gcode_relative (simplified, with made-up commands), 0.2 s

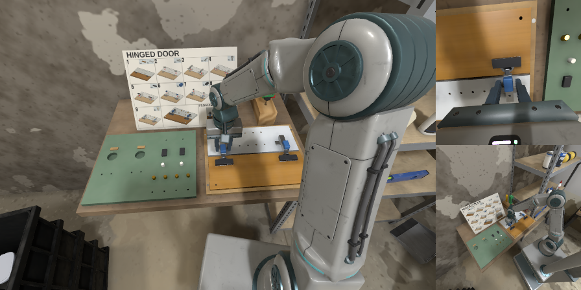R 439 212 39, 0 1 -100, -24 97 1, 31. Base. Camera -1 162 587, 63 10 -77, 16 -99 0

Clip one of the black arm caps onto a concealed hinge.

G91 G1 X-0.1 Y2.3 Z16.2 A0.0 B0.0 C0.0 S35.8
